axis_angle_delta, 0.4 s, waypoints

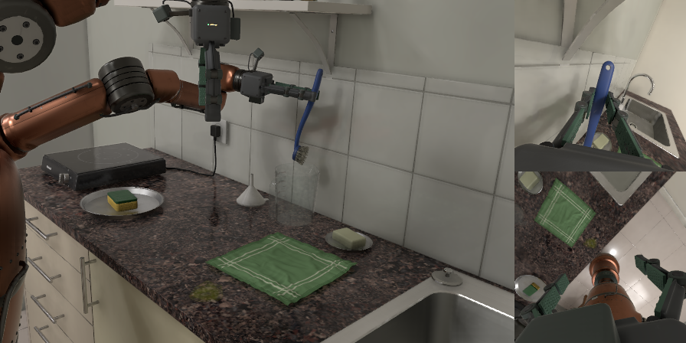R 583 -80 397, 0 0 -100, 0 -100 0, 138. L 890 333 368, 86 -50 -11, -50 -87 0, 25. Camera 501 -980 566, 18 94 -29, 98 -18 4

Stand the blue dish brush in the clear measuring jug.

right position: 0.0 0.0 0.0
left position: 1.7 -1.0 -9.3; rotation: 0.50 0.86 0.01 6.4; gripper: 0.0
